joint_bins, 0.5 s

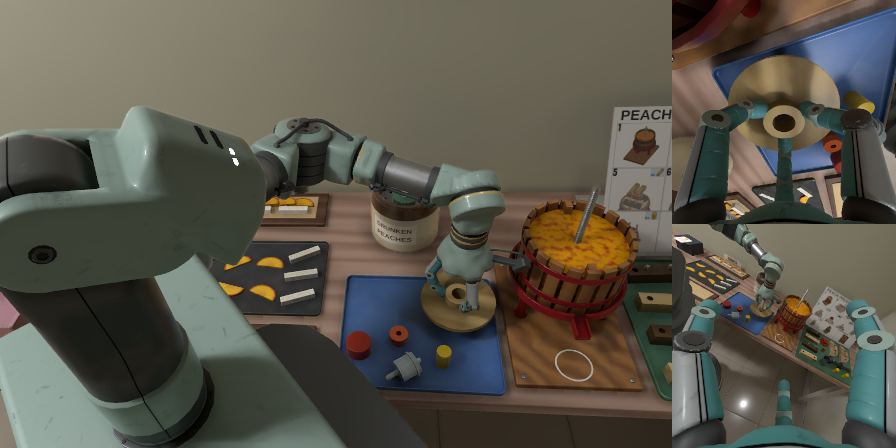R joints 6 63 45 125 -84 97 -131, 341 -319 1214, 47 82 -33, 84 -52 -11, 142, tips 0 -82 147, 71 41 147, -71 41 147. L joints 76 29 -90 90 -133 100 -88, 525 140 850, 0 0 -100, -48 -87 0, 40, tips 0 28 145, 23 -15 145, -26 -14 145. Torso joints 383. Base. Camera 38 -217 1606, 39 60 -70, 79 -60 -7

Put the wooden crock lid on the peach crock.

128 128 128 128 128 128 128 255 128 128 128 128 128 128 128 128 128 160 154 131 116 145 152 80 46 128 128 128 129 128 128 128 128 128 128 128 128 128
